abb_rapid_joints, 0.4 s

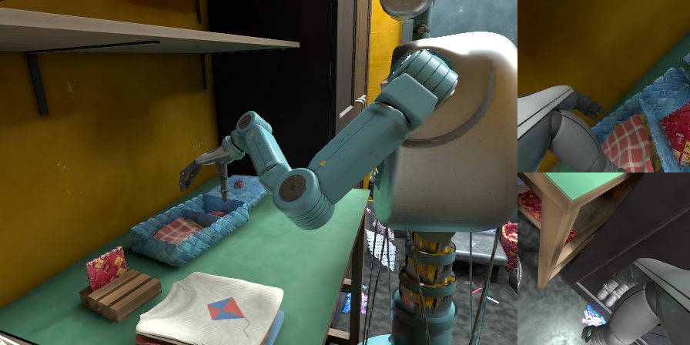R joints 0 93 -74 126 -14 -34 103, 141 -401 733, -34 0 -94, 94 0 -34, 42, tips 15 18 124, 21 75 126, 4 75 125. L joints 46 30 -44 109 7 -89 48, 571 210 934, 19 16 -97, -97 -11 -21, 96, tips 15 12 123, 21 -106 124, 4 -106 125. Torso joints 309. Base. Camera 83 973 1258, 38 -88 -30, -92 -38 -5
T_ROB_R: MoveAbsJ [0.2,93.5,-73.8,126.4,-13.9,-34.1,102.5], vmax, fine, tool0;
T_ROB_R: g_MoveTo 41.8;
T_ROB_R: Set_thumb [15.1,18.3,124.5];
T_ROB_R: Set_index [21.0,75.1,125.7];
T_ROB_R: Set_middle [3.9,75.1,125.4];
T_ROB_L: MoveAbsJ [46.1,30.4,-43.5,108.8,6.8,-88.5,47.6], vmax, fine, tool0;
T_ROB_L: g_MoveTo 96.0;
T_ROB_L: Set_thumb [14.8,12.1,123.0];
T_ROB_L: Set_index [21.1,-106.0,124.1];
T_ROB_L: Set_middle [4.2,-106.0,125.4];
Set_torso [309.2];
Set_base [0.0,0.0,0.0];

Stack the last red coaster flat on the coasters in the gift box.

T_ROB_R: MoveAbsJ [0.2,93.3,-73.8,126.3,-13.8,-34.1,102.3], vmax, fine, tool0;
T_ROB_R: Set_thumb [15.1,18.3,124.7];
T_ROB_R: Set_index [20.9,75.0,126.1];
T_ROB_R: Set_middle [3.8,74.9,125.0];
T_ROB_L: MoveAbsJ [28.4,42.9,-25.0,120.0,6.3,-78.8,68.6], vmax, fine, tool0;
T_ROB_L: Set_thumb [14.9,11.4,123.3];
T_ROB_L: Set_index [21.1,-106.2,124.1];
T_ROB_L: Set_middle [4.3,-106.6,125.4];
Set_base [-0.1,0.0,0.0];
